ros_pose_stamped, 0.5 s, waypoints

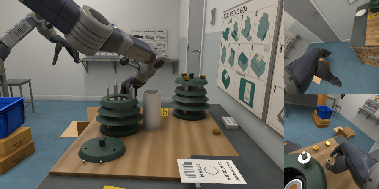R 527 -109 67, -27 5 -96, 16 99 0, 16, tips 15 25 125, 15 69 126, 6 43 74, -10 40 66, -22 39 59. L 435 274 219, 0 0 -100, -100 0 0, 96, tips 15 12 123, 21 -106 124, 4 -106 125, -13 -107 122, -28 -104 102. Base. Camera 67 -813 321, 60 76 -25, 79 -62 0
right_pose: {position: {x: 0.5266, y: -0.1093, z: 0.0674}, orientation: {x: -0.077, y: -0.987, z: -0.012, w: 0.140}}
right_gripper: {position: 0.0157}
right_thumb: {thumb_x: 0.0151, thumb_y: 0.0254, thumb_z: 0.1248}
right_index: {index_x: 0.0148, index_y: 0.0689, index_z: 0.1260}
right_middle: {middle_x: 0.0061, middle_y: 0.0432, middle_z: 0.0742}
right_ring: {ring_x: -0.0100, ring_y: 0.0400, ring_z: 0.0661}
right_little: {little_x: -0.0215, little_y: 0.0393, little_z: 0.0594}
left_pose: {position: {x: 0.4353, y: 0.2735, z: 0.2187}, orientation: {x: 0.707, y: -0.707, z: -0.001, w: 0.000}}
left_gripper: {position: 0.0960}
left_thumb: {thumb_x: 0.0150, thumb_y: 0.0120, thumb_z: 0.1231}
left_index: {index_x: 0.0211, index_y: -0.1057, index_z: 0.1242}
left_middle: {middle_x: 0.0040, middle_y: -0.1062, middle_z: 0.1253}
left_ring: {ring_x: -0.0126, ring_y: -0.1069, ring_z: 0.1215}
left_little: {little_x: -0.0282, little_y: -0.1044, little_z: 0.1022}
base: {forward: 0.0000, left: 0.0000, turn_left: 0.000}

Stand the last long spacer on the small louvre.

right_pose: {position: {x: 0.5250, y: -0.1065, z: 0.0447}, orientation: {x: -0.077, y: -0.987, z: -0.012, w: 0.140}}
right_gripper: {position: 0.0156}
right_index: {index_x: 0.0147, index_y: 0.0685, index_z: 0.1259}
right_middle: {middle_x: 0.0060, middle_y: 0.0433, middle_z: 0.0745}
right_ring: {ring_x: -0.0100, ring_y: 0.0401, ring_z: 0.0657}
right_little: {little_x: -0.0207, little_y: 0.0394, little_z: 0.0586}
left_pose: {position: {x: 0.4355, y: 0.2737, z: 0.2185}, orientation: {x: 0.707, y: -0.707, z: -0.001, w: 0.000}}
base: {forward: 0.0001, left: 0.0000, turn_left: 0.000}
